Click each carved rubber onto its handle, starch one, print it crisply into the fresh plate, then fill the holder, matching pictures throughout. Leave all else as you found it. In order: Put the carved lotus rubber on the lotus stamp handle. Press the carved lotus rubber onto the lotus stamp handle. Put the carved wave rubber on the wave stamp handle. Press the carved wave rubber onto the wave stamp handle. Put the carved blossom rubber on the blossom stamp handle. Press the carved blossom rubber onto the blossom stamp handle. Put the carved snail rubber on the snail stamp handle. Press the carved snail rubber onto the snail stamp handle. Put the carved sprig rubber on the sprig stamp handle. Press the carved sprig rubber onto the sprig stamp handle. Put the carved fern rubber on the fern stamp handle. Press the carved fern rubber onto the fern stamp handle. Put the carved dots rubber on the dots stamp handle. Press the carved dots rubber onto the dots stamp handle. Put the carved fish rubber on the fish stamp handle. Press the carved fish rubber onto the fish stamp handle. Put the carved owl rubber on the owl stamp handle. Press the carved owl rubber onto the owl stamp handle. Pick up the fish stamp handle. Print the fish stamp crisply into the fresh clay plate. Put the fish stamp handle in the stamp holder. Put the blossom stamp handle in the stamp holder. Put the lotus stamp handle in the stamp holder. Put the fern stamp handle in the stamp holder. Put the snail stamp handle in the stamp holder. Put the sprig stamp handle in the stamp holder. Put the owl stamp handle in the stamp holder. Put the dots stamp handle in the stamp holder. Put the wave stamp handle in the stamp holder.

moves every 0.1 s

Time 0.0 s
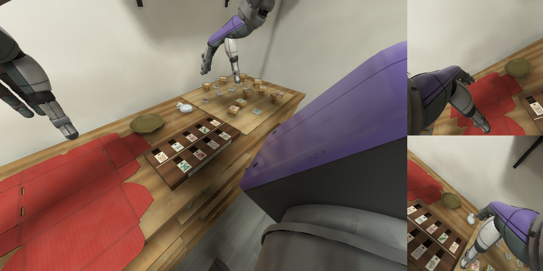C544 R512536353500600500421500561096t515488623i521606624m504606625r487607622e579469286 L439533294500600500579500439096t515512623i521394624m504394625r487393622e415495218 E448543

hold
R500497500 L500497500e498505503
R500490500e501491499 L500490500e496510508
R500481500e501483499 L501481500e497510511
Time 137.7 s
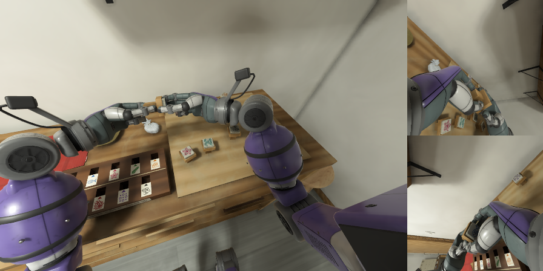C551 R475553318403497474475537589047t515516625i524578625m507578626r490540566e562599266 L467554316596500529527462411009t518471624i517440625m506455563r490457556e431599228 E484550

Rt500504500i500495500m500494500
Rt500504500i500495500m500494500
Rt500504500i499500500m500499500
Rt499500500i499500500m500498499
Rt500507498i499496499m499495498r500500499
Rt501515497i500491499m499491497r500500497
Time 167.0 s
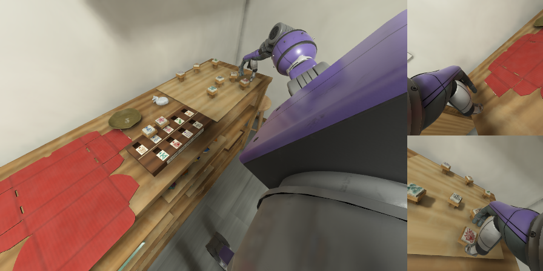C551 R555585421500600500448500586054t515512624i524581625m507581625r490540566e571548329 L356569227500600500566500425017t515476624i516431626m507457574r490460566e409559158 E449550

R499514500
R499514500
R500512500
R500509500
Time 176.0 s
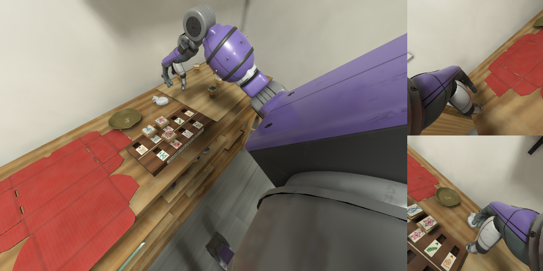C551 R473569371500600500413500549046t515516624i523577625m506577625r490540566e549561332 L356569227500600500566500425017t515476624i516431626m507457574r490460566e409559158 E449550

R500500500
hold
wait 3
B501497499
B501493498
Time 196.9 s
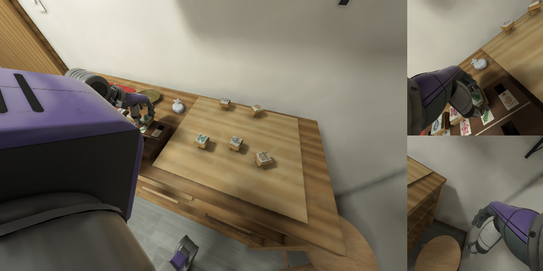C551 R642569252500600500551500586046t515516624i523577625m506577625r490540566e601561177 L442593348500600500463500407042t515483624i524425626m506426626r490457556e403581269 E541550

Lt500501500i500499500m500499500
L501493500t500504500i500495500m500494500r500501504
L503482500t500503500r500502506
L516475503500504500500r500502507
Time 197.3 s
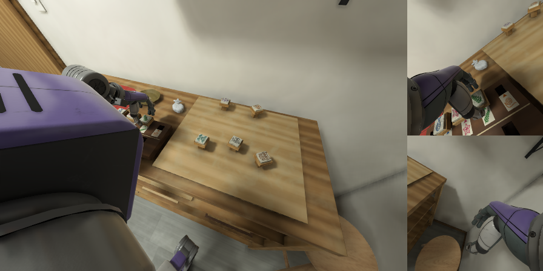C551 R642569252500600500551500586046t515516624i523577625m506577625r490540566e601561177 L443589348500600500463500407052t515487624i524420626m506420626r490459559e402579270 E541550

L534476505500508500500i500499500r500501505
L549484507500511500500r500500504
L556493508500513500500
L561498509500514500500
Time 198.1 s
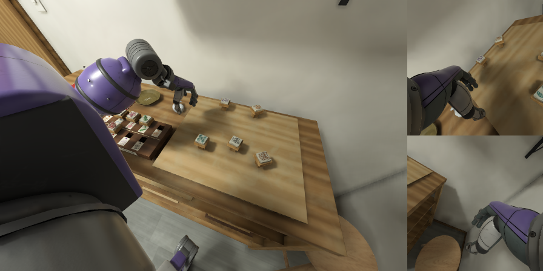C551 R643569252500600500551500586046t515516624i523577625m506577625r490540566e601561177 L486582354498600500434499425054t515488624i524419626m506418626r490459566e409563304 E541550

L562500510500514498500e542499536
L563500509500515498500e553512529
L565500508500515498500
L565499509501515499500
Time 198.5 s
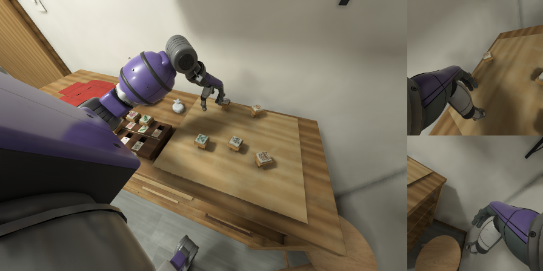C551 R643569252500600500551500586046t515516624i523577625m506577625r490540566e601561177 L511582358499600499420499439054t515488624i524419626m506418626r490459566e429565317 E541550

L565500509501515499500
L565500509500515499500
L565500508500515499500
L561499508501514499500
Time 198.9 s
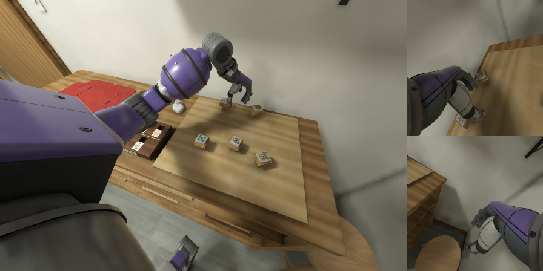C551 R643569252500600500551500586046t515516624i523577625m506577625r490540566e601561177 L536582362499600499410499457054t515488624i524419626m506418626r490459566e455565324 E541550

L556500507501513499500
L546503505501511499500
L533509503501507499500
L519510502501504499500
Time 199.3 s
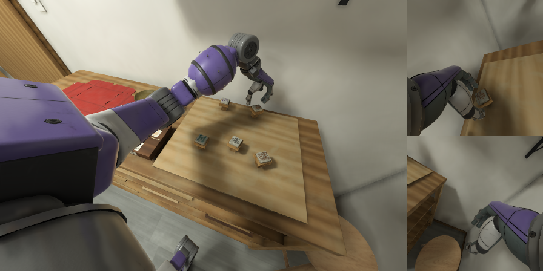C551 R642569252500600500551500586046t515516624i523577625m506577625r490540566e601561177 L553583364499600500405499470054t515488624i524419626m506418626r490459566e472561324 E541550

L508506501
hold
hold
hold
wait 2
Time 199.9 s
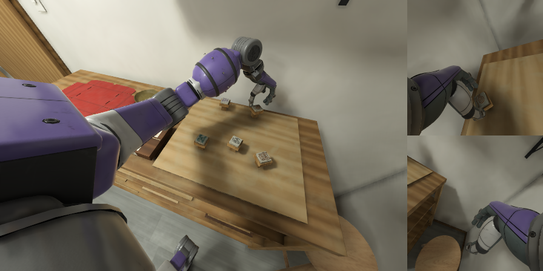C551 R643569252500600500551500586046t515516624i523577625m506577625r490540566e601561177 L557585365500600500404500472054t515488624i524419626m506418626r490459566e474562324 E541550

L501505499500501500500
L501510499500502500500
L501515499499502500500
L500515500499502500500
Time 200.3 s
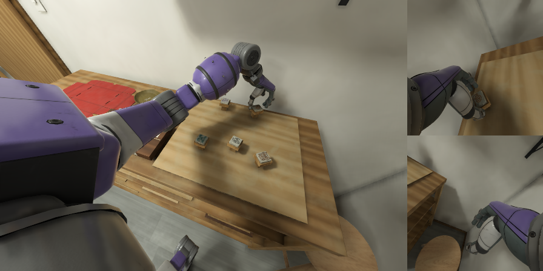C551 R643569252500600500551500586046t515516624i523577625m506577625r490540566e601561177 L557590364500600499403500474054t515488624i524419626m506418626r490459566e474563323 E541550

L500512500500501500500
L500508500
L500504500
L500502500
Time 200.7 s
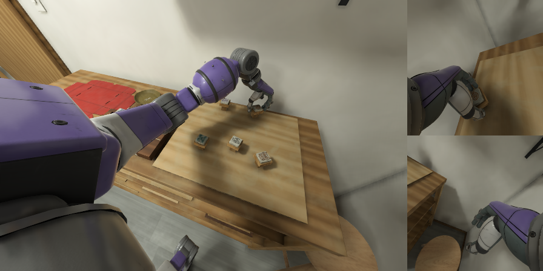C551 R643569252500600500551500586046t515516624i523577625m506577625r490540566e601561177 L557593365500600500403500475054t515488624i524419626m506418626r490459566e474564323 E541550

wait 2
Lt500495500i500505500m500506500
hold
Lt500495500i500505500m500506500
Lt500496500i500506500m500506500
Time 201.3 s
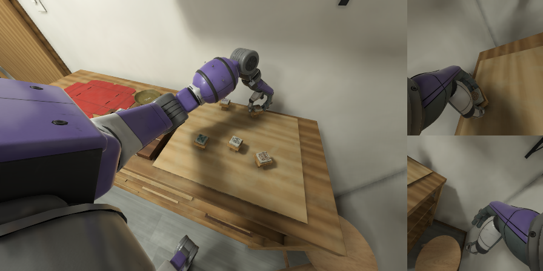C551 R643569252500600500551500586046t515516624i523577625m506577625r490540566e601561177 L557593365500600500403500475046t515484624i524423626m506423626r490459566e474564323 E541550

Lt500496500i500506500m500506500
Lt500496500i500506500m500506500
Li499502499m500502499
Lt501488498i499504499m500504498r500500498
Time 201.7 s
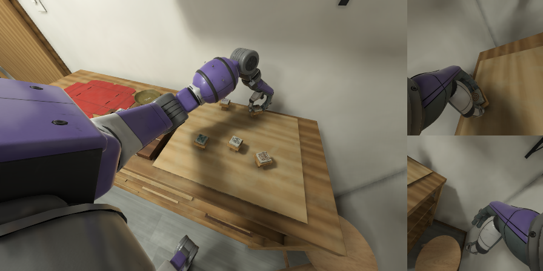C551 R643569252500600500551500586046t515516624i523577625m506577625r490540566e601561177 L557593365500600500403500475039t515482625i524428626m506428626r490459566e474564323 E541550

Lt501480496i499508498m500508497r500500497
Lt501479495i499509498m500509497
L500499500t501479495i499511498m499511497r500500497
L500492500r500500497
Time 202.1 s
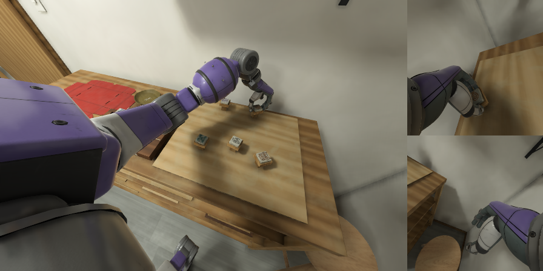C551 R643569252500600500551500586046t515516624i523577625m506577625r490540566e601561177 L557593365500600500403500475037t515480624i524428625m507428625r490459562e474564323 E541550

L500482500
L500470500r500499497
L500463500
L500460500
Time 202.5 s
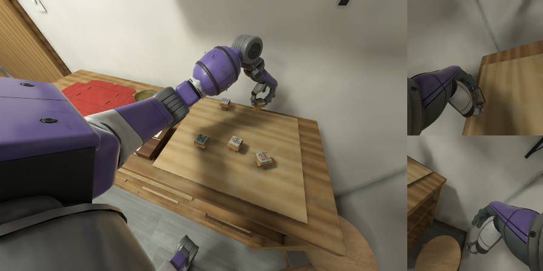C551 R643569252500600500551500586046t515516624i523577625m506577625r490540566e601561177 L557584364500600500403500475037t515480624i524428625m506428626r490459559e475560324 E541550

L500460500r500499498
L500466500
L500473500
L500485500
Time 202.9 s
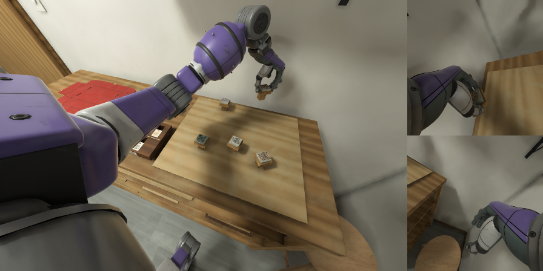C551 R643569252500600500551500586046t515516624i523577625m506577625r490540566e601561177 L557568365500600500403500475037t515480624i524428625m506428626r490458557e477553327 E541550

hold
hold
B500500501
B498496509
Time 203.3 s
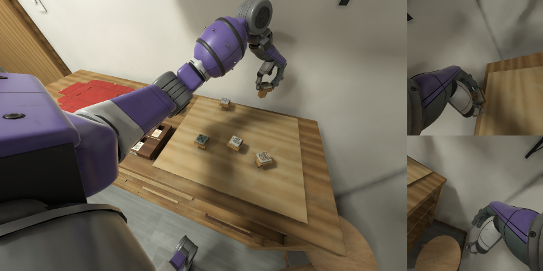C551 R643569252500600500551500586046t515516624i523577625m506577625r490540566e601561177 L557566364500600500403500475037t515480624i524428625m506428626r490458557e478552327 E541550

B494490525
B490482543
B487475557
B485471566
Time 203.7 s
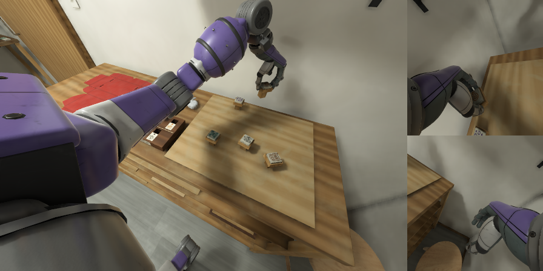C551 R643569252500600500551500586046t515516624i523577625m506577625r490540566e601561177 L557566365500600500403500475037t515480624i524428625m506428626r490458557e478552327 E541550

B485470569
B486470569
B487474559
B489480548
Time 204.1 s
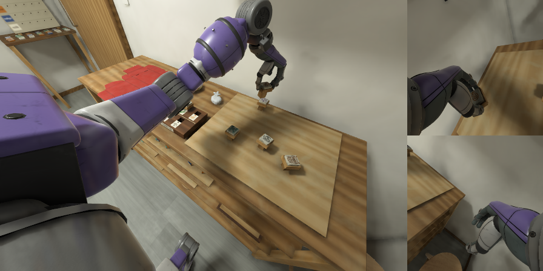C551 R642569252500600500551500586046t515516624i523577625m506577625r490540566e600561176 L557566365500600500403500475037t515480624i524428625m506428626r490458557e479552328 E541550

B493487532
B497494515
hold
hold
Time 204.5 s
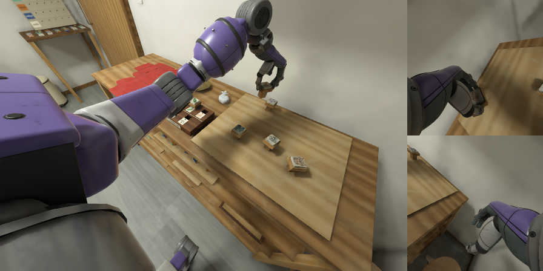C551 R642569252500600500551500586046t515516624i523577625m506577625r490540566e601561177 L557567364500600500403500475037t515480624i524428625m506428626r490458557e478552327 E541550

hold
hold
hold
L497490500500499500500
L492483501500497500500
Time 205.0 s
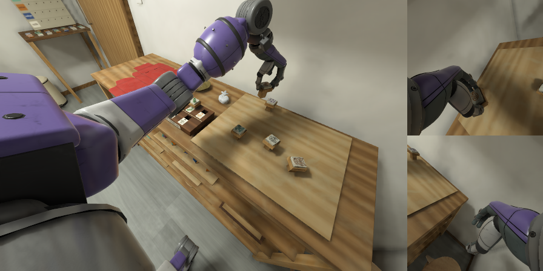C551 R643569252500600500551500586046t515516624i523577625m506577625r490540566e601561177 L557565364500600500403500475037t515480624i524428625m506428626r490458557e478552327 E541550

L476489502500493500500
L461503502500488500500
L449515503500484500500
L447520503500483500500
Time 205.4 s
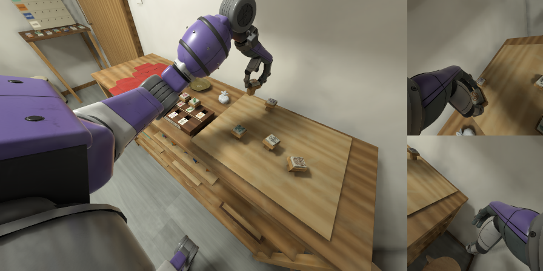C551 R643569252500600500551500586046t515516624i523577625m506577625r490540566e601561177 L546564365500600500407500463037t515480624i524428625m506428626r490458557e465556328 E541550

L447522504499483500500
L446523504499483501500
L447522503499483501500
L449522503500484501500
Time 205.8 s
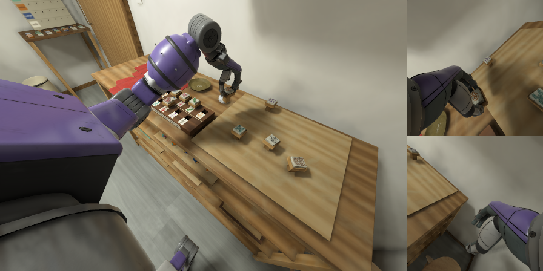C551 R643569252500600500551500586046t515516624i523577625m506577625r490540566e601561177 L521574367500600500421500439037t515480624i524428625m506428626r490458557e444563323 E541550

L452520503500485500500
L457519503500486500500
L469518502500490501500
L482518501499494501500
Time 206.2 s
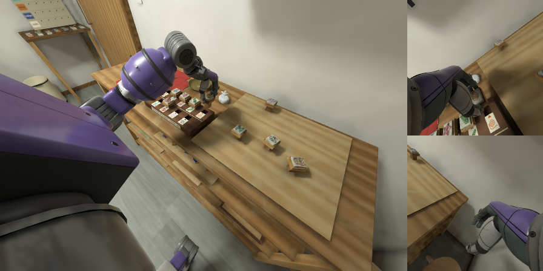C551 R643569252500600500551500586046t515516624i523577625m506577625r490540566e601561177 L503582368500600500434500425037t515480624i524428625m506428626r490458557e427564317 E541550

L492512501
L497505500
hold
L500500500
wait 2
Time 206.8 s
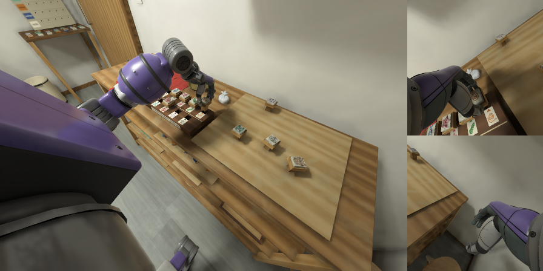C551 R643569252500600500551500586046t515516624i523577625m506577625r490540566e601561177 L501585368500600499436499423037t515480624i524428625m506428626r490458557e425564315 E541550

hold
L500500499501501500500
L501501498501503500500
L500502498500503500500
L500503499
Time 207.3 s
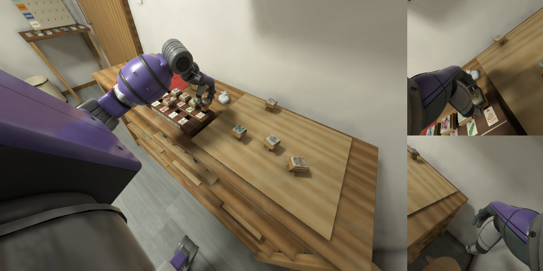C551 R643569252500600500551500586046t515516624i523577625m506577625r490540566e601561177 L501586367500600500434500425037t515480624i524428625m506428626r490458557e424564315 E541550

L500504500
L500505500
L500505500
L500505500
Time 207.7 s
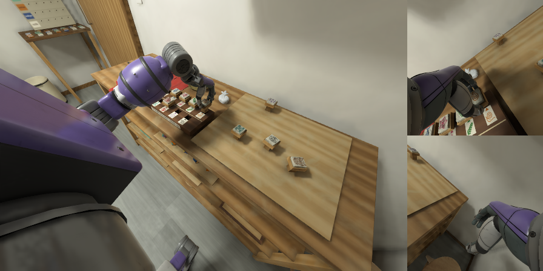C551 R643569252500600500551500586046t515516624i523577625m506577625r490540566e601561177 L501588367500600500433500425037t515480624i524428625m506428626r490458557e424565315 E541550

L500506500
L500507500
L500506500
L500506500
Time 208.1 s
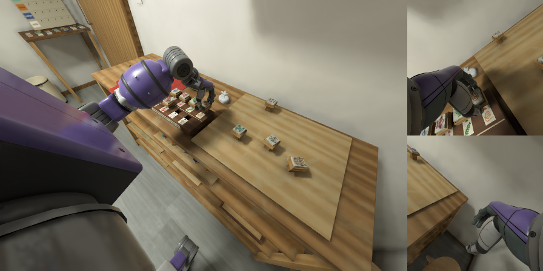C551 R643569252500600500551500586046t515516624i523577625m506577625r490540566e601561177 L501590367500600500433499425037t515480624i524428625m506428626r490458557e424566314 E541550

L500505500
L500505500
L500504500
L500504499
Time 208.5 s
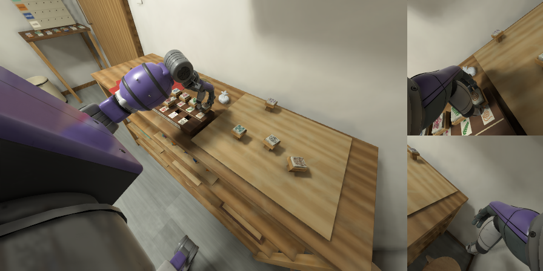C551 R643569252500600500551500586046t515516624i523577625m506577625r490540566e601561177 L501592367500600500433500425037t515480624i524428625m506428626r490458557e424567313 E541550

hold
L500501500
hold
hold
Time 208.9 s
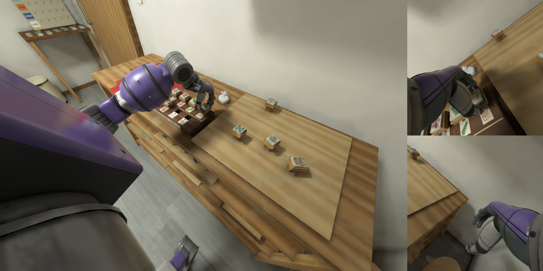C551 R643569252500600500551500586046t515516624i523577625m506577625r490540566e601561177 L501593367500600500433500425037t515480624i524428625m506428626r490458557e424567313 E541550

hold
L500499500t501490498i500506499m500506498
Lt499500500i500501500m500501500
L500499500t500501500i500499500m500499500
Lt500501500i500498500m500498500
Lt500501500i500497500m500498500
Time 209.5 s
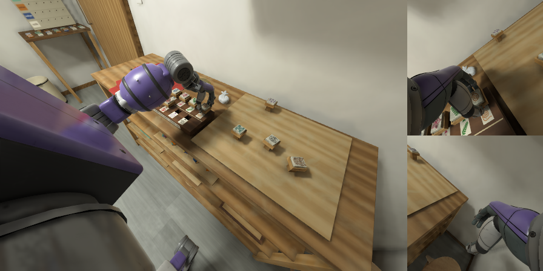C551 R643569252500600500551500586046t515516624i523577625m506577625r490540566e601561177 L501593367500600500433500425041t514483624i524427626m506427626r490458557e424567313 E541550

Lt500502500i500497500m500497500
Lt500503500i500497500m500497500
L500498500t500502500m500497500r500501503
L502489498500501500500t500504500i500495500m500494500r500501505
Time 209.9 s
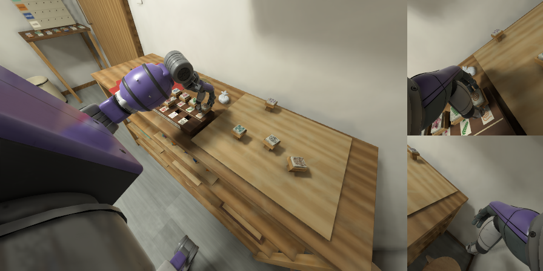C551 R643569252500600500551500586046t515516624i523577625m506577625r490540566e601561177 L501592367500600500433500425047t514485624i524423626m506423626r490458557e424567313 E541550

L506481495r500502506
L519480485500502500500t501502500r500501505
L532485475500504500500r500501504
L542491467500505500500
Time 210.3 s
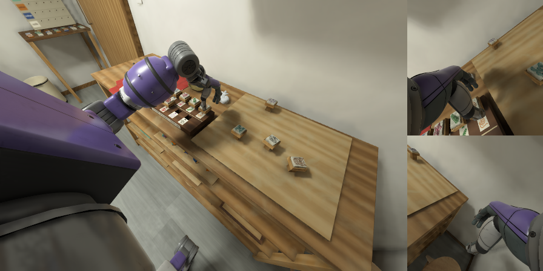C551 R643569252500600500551500586046t515516624i523577625m506577625r490540566e601561177 L509585361500600500431500428054t515487624i524419626m506418626r490460564e429566316 E541550

L545496464500505500500r500500502
L545498463500505499500
L545497463500505499500
L547497462500506500500
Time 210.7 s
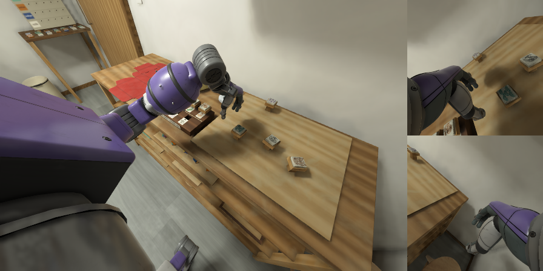C551 R643569252500600500551500586046t515516624i523577625m506577625r490540566e601561177 L527584347500600500426500433054t515488624i524419626m506418626r490460566e444571318 E541550

L547497463500506500500
L547498463500505500500
L544498464500505500500
L542498466500505500500
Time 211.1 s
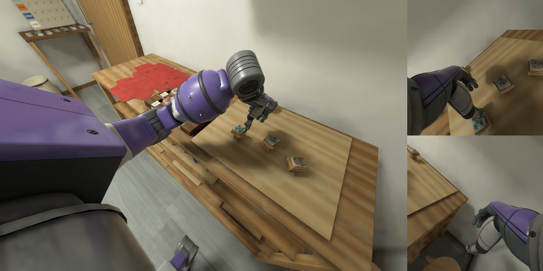C551 R643569252500600500551500586046t515516624i523577625m506577625r490540566e601561177 L544583333500600500422500438054t515488624i524419626m506418626r490460566e463574318 E541550

L537499470500505499500
L528504478
L518509485500502500500
L508508493
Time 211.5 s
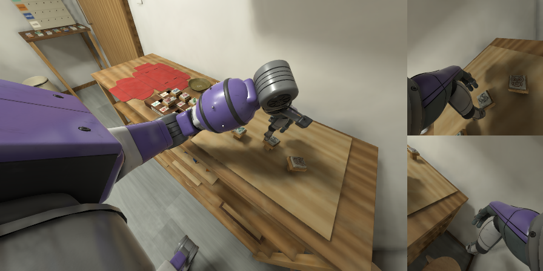C551 R643569252500600500551500586046t515516624i523577625m506577625r490540566e601561177 L558584322500600500418500442054t515488624i524419626m506418626r490460566e475575315 E541550

hold
hold
hold
hold
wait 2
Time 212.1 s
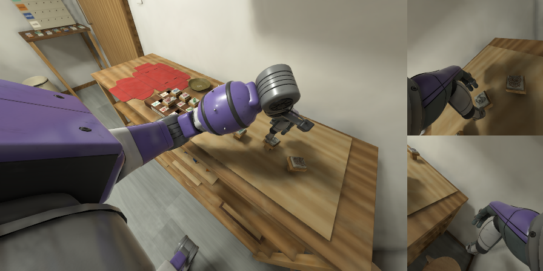C551 R643569252500600500551500586046t515516624i523577625m506577625r490540566e601561177 L559585321500600500418500443054t515488624i524419626m506418626r490460566e475576315 E541550

L501505500
L501511500
L501515499
L501515500
